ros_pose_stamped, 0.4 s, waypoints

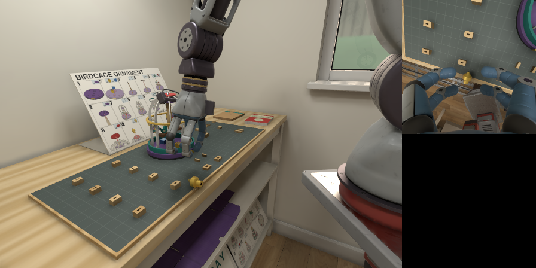R 657 -181 887, 17 11 -98, -33 -93 -16, 40, tips 19 -28 130, 18 28 130, -18 28 130, -18 -28 131. Base. Camera 641 311 1105, -4 -94 -33, -100 5 -2
pose: {position: {x: 0.6573, y: -0.1809, z: 0.8870}, orientation: {x: -0.979, y: 0.176, z: -0.075, w: 0.067}}
gripper: {position: 0.0397}
thumb: {thumb_x: 0.0187, thumb_y: -0.0278, thumb_z: 0.1304}
index: {index_x: 0.0184, index_y: 0.0279, index_z: 0.1302}
middle: {middle_x: -0.0184, middle_y: 0.0278, middle_z: 0.1303}
ring: {ring_x: -0.0184, ring_y: -0.0277, ring_z: 0.1307}
base: {forward: 0.0000, left: 0.0000, turn_left: 0.000}

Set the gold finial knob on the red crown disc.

pose: {position: {x: 0.6530, y: -0.1658, z: 0.8639}, orientation: {x: -0.948, y: 0.299, z: -0.093, w: 0.062}}
gripper: {position: 0.0396}
thumb: {thumb_x: 0.0187, thumb_y: -0.0275, thumb_z: 0.1300}
index: {index_x: 0.0184, index_y: 0.0282, index_z: 0.1303}
middle: {middle_x: -0.0184, middle_y: 0.0280, middle_z: 0.1304}
ring: {ring_x: -0.0184, ring_y: -0.0281, ring_z: 0.1306}
base: {forward: 0.0000, left: -0.0001, turn_left: 0.000}
